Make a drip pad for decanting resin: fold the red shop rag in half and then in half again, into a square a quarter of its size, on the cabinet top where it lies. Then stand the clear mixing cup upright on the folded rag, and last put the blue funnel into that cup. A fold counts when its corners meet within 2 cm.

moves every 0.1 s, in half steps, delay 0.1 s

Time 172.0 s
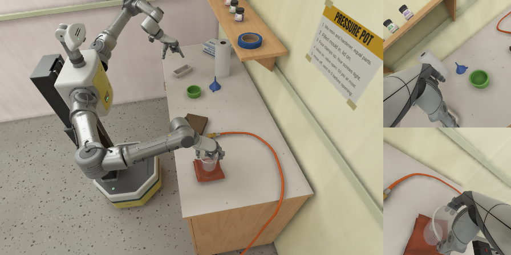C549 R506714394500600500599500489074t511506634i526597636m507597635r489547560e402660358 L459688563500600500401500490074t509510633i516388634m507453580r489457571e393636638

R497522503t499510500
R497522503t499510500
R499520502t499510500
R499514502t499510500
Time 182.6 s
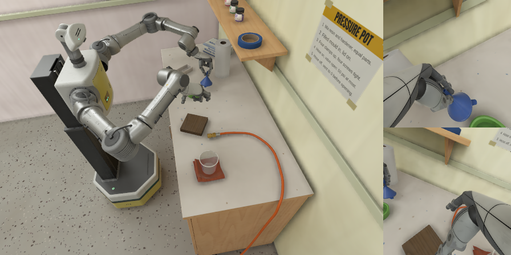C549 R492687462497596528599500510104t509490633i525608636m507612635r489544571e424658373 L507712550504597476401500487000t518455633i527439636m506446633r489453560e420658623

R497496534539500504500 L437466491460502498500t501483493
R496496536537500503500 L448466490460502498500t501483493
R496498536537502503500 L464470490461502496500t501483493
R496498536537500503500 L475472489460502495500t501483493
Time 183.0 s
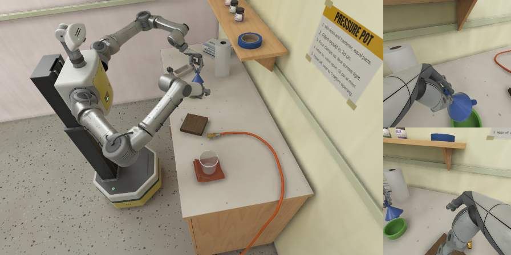C549 R492685471494585552599500511104t509490633i525608636m507612635r489544571e423665371 L494705547506587451401500487000t518455633i527439636m506446633r489453560e408661635

R496498536537500503500 L485474487461502496500t501483493
R496498536537500505500 L489474488461502496500t501483493
R496498536537500505500 L492474488461502496500t501483493
R496498536539500504500 L490476487460500495500t501483493e484540513
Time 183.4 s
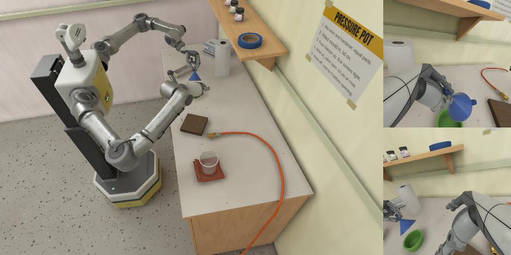C549 R491684479492568573599500510104t509490633i525608636m507612635r489544571e422673370 L490698544508570429401500488000t518455633i527439636m506446633r489453560e402666640

R495498537537500503500 L492476485460500495500t501483493e488540508
R495498537537500503500 L492474485460502495500t501483493
R496500539537500503500 L492476485461502496500t501483493
R496498539539500504500 L492476485461500496500t501483493
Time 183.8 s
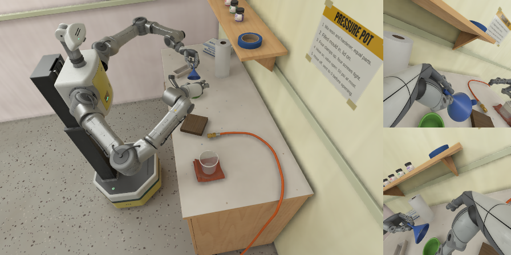C549 R491683488491547588599500511104t509490633i525608636m507612635r489544571e423684371 L489693540509548413401500489000t518455633i527439636m506446633r489453560e398674643

R495498540537500505500 L490478484461500496500t501483493
R493498539536502504500 L491478482460500495500t501483493
R495498537534502503500 L491478482461502493500t501483493
R496500533533500504500 L491478482464502496500t501483493
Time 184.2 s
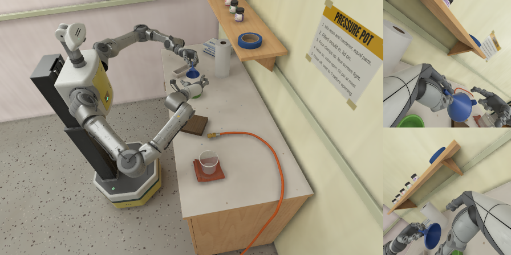C549 R490682496490521597599500510104t509490633i525608636m507612635r489544571e424696376 L488687537510522403401499489000t518455633i527439636m506446633r489453560e396688642

R498500527527500502500 L492482485471500497500t501483493
R496498520520500501500 L493488489479500498500t501483493
L495492493t501483493
L495496496496500499500t501483493
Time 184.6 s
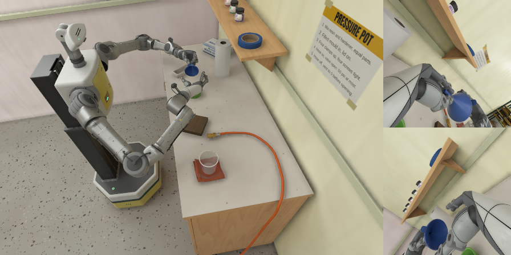C549 R490681502490502599599500510104t509490633i525608636m507612635r489544571e425708381 L487682534510502401401500490000t518455633i527439636m506446633r489453560e396703639

R497498500 Lt501483493
Lt501483493
Lt501483493
Lt501483493
R493500505503504500500 Lt501483493
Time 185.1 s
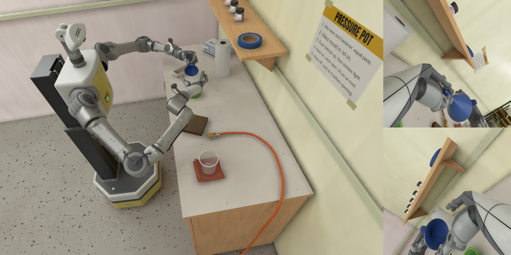C549 R490681503490501599599500510104t509490633i525608636m507612635r489544571e425709382 L487682534510500400400500490000t518455633i527439636m506446633r489453560e396705638

R490504515507508501500e506488500 Lt501483493
R481506526510510501500e504522517 Lt501483493
R479506534513514500500e494586550 Lt501483493
R487506534514516502500 Lt501483493
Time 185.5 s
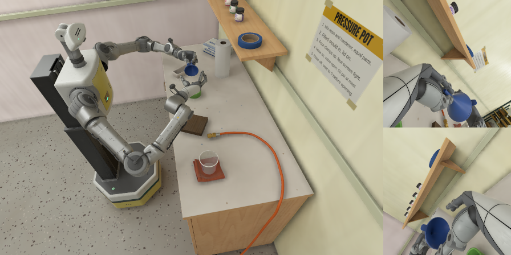C549 R489682505494496600600500506104t509490633i525608636m507612635r489544571e425709383 L487682534510500400400500490000t518455633i527439636m506446633r489453560e396705638

R495500530510512501500 Lt501483493
R497498531 Lt501483493
R495496530 Lt501483493
R496496523 Lt501483493
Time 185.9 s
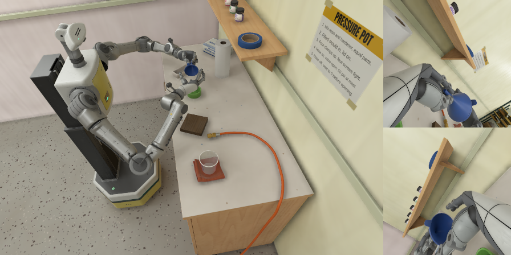C549 R488682512502489599600500498104t509490633i525608636m507612635r489544571e424726395 L487682534510500400400500490000t518455633i527439636m506446633r489453560e396705638

Lt501483493
Lt501483493
Lt501483493
Lt501483493
L498498499t501483493
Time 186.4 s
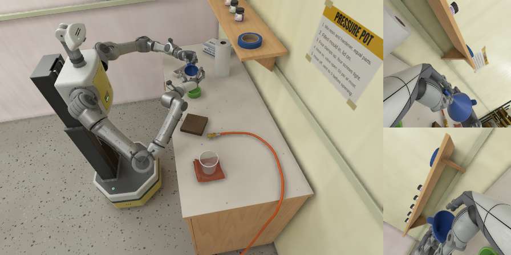C549 R487682515502490599600500498104t509490633i525608636m507612635r489544571e425728398 L487682534510500400400500490000t518455633i527439636m506446633r489453560e396705638

Lt501483493
R497500497 Lt501483493
Lt501483493
Lt501483493
Lt501483493
Lt501483493
Rt501504501i500503499m500498500 Lt501483493
Rt501508501i500499499m500494500 Lt501483493
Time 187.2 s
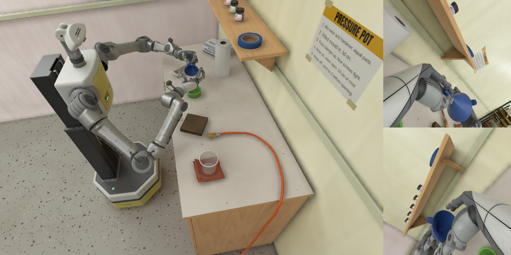C549 R487682515502490599600500498104t509490633i525608636m507612635r489544571e425728398 L487682534510500400400500490000t518455633i527439636m506446633r489453560e396705638

Rt502511501i501496499m500491500 Lt501483493
Rt502511500i501493499m500490500 Lt501483493
Rt502510500m500490500 Lt501483493
Rt502510500i500494499m500489500 Lt501483493
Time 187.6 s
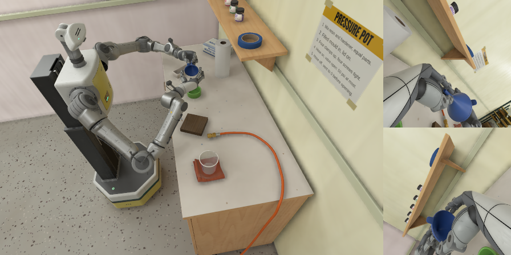C549 R487682515502490599600500498082t511503634i526601636m507602635r489544571e425728398 L487682534510500400400500490000t518455633i527439636m506446633r489453560e396705638

Rt501505500i500493500m500489500 Lt501483493
Rt500499500i500491500m500501500 Lt501483493
Rt500502500i500499500m500499500 Lt501483493
Rt501508500m500498500r500500499 Lt501483493
